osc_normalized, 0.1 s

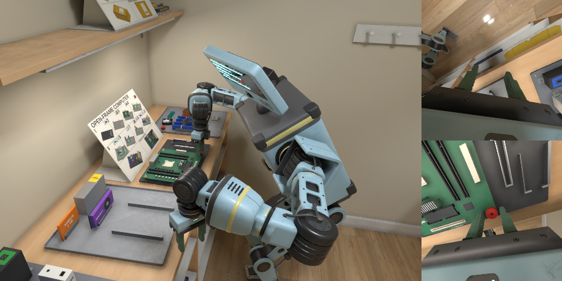R 375 -185 47, 0 0 -100, -44 -90 0, 34. L 459 411 112, 0 0 -100, 89 46 1, 58. Base. Camera 492 1002 786, -12 -86 -50, -99 13 2

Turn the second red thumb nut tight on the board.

[0.000, 0.000, 0.000, -0.002, 0.003, 0.329, 0.38, 0.000, 0.000, 0.000, 0.000, 0.000, 0.000, -0.05, 0.000, 0.000, 0.000]
